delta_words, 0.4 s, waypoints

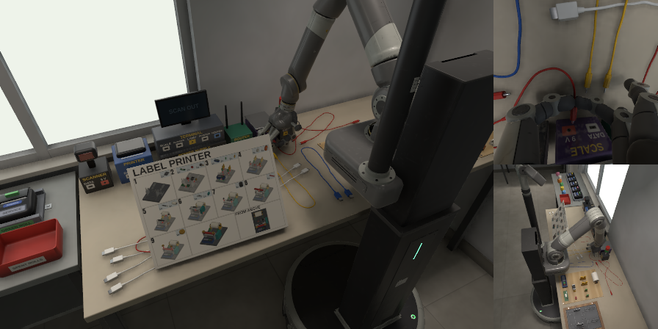R 111 790 1094, -19 98 -9, -87 -21 -44, 0, tips 0 -13 158, 30 94 176, 0 7 160, -30 94 176. Base. Camera 816, -1 63 78, 100 2 0

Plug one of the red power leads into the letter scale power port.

R right 1 up 2 away 5 tipaway 0 open 1t500502499i500509496m500496498r500510496 B500500500
